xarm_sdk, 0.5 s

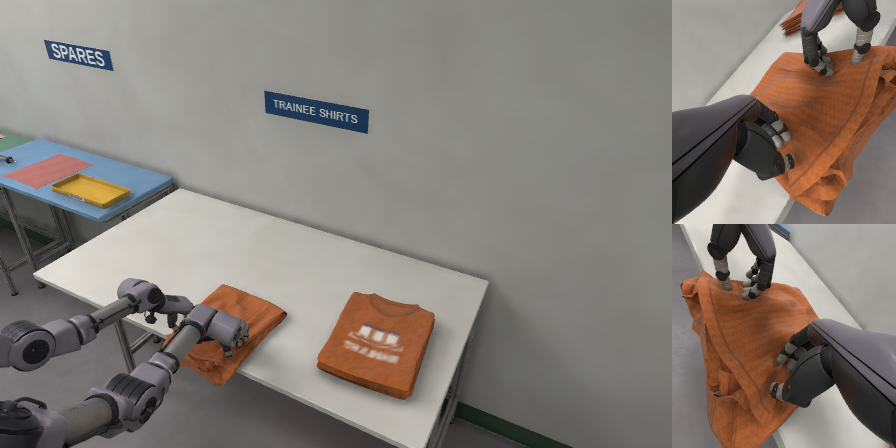R 681 -89 823, 2 2 -100, 85 52 3, 28, tips 15 25 124, 22 68 125, 5 68 125, -13 68 122, -33 69 109. L 690 82 824, 2 -1 -100, -85 52 -3, 18, tips 15 -33 123, 22 -65 125, 5 -66 124, -12 -63 121, -32 -64 110. Base. Camera -113 -769 1900, 78 34 -53, 41 -91 2
right.set_servo_cartesian([681.4, -88.7, 823.3, 178.4, 0.0, 121.4])
right.set_gripper_position(249)
right.move_thumb(15.2, 24.8, 124.3)
right.move_index(22.4, 67.9, 124.7)
right.move_middle(5.0, 68.1, 125.1)
right.move_ring(-12.7, 68.1, 121.5)
right.move_little(-32.7, 69.1, 109.2)
left.set_servo_cartesian([689.9, 82.2, 824.0, -178.4, 0.1, -121.3])
left.set_gripper_position(155)
left.move_thumb(15.2, -33.2, 123.0)
left.move_index(22.1, -65.5, 124.7)
left.move_middle(5.0, -65.9, 124.2)
left.move_ring(-12.2, -63.2, 121.4)
left.move_little(-31.6, -63.8, 109.7)
base.move(0.0, 0.0, 0.0)

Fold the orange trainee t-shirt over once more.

right.set_servo_cartesian([679.3, -88.4, 820.9, 178.6, -0.2, 121.4])
right.set_gripper_position(187)
right.move_thumb(15.7, 30.3, 123.4)
right.move_index(22.2, 65.5, 125.2)
right.move_middle(5.0, 66.6, 125.1)
right.move_ring(-12.2, 62.2, 121.6)
right.move_little(-31.7, 62.4, 109.1)
left.set_servo_cartesian([688.1, 82.4, 821.9, -178.5, -0.1, -121.3])
left.set_gripper_position(190)
left.move_thumb(15.3, -29.0, 124.2)
left.move_index(22.3, -65.5, 124.9)
left.move_middle(5.0, -65.4, 125.2)
left.move_ring(-12.0, -60.3, 121.4)
left.move_little(-31.6, -61.8, 109.7)
base.move(1.2, 0.3, 0.0)
